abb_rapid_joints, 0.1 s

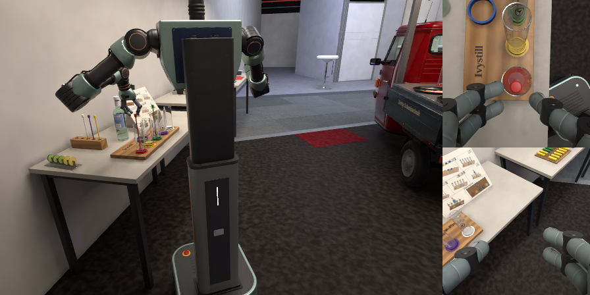R joints 31 24 126 34 -102 98, 580 -260 1298, 75 18 -64, 23 -97 0, 57, tips 0 -38 145, 12 37 146, -12 36 146. L joints -12 56 134 53 -84 95, 398 305 1067, 29 -15 -94, -50 -86 -2, 26, tips 0 22 145, 12 -21 146, -12 -21 147. Torso joints 867. Base. Camera -1095 251 1430, 89 -26 -38, -29 -96 -2
T_ROB_R: MoveAbsJ [31.1,23.9,126.3,33.6,-102.5,98.4], vmax, fine, tool0;
T_ROB_R: g_MoveTo 57.5;
T_ROB_R: Set_thumb [0.0,-38.0,145.1];
T_ROB_R: Set_index [11.5,36.7,146.2];
T_ROB_R: Set_middle [-11.5,36.5,146.0];
T_ROB_L: MoveAbsJ [-12.4,56.0,133.9,53.2,-83.6,95.4], vmax, fine, tool0;
T_ROB_L: g_MoveTo 26.2;
T_ROB_L: Set_thumb [0.0,22.4,145.2];
T_ROB_L: Set_index [11.5,-21.1,146.3];
T_ROB_L: Set_middle [-11.5,-20.7,146.6];
Set_torso [867.2];
Set_base [0.0,0.0,0.0];

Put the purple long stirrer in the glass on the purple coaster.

T_ROB_R: MoveAbsJ [31.2,23.9,126.2,33.6,-102.5,98.3], vmax, fine, tool0;
T_ROB_R: g_MoveTo 57.6;
T_ROB_R: Set_thumb [0.0,-38.3,145.1];
T_ROB_R: Set_index [11.5,37.0,146.2];
T_ROB_R: Set_middle [-11.5,36.8,146.0];
T_ROB_L: MoveAbsJ [-10.2,61.4,133.2,57.4,-82.0,100.0], vmax, fine, tool0;
T_ROB_L: g_MoveTo 28.3;
T_ROB_L: Set_thumb [0.0,22.9,145.2];
T_ROB_L: Set_index [11.5,-22.4,146.3];
T_ROB_L: Set_middle [-11.5,-21.3,146.5];
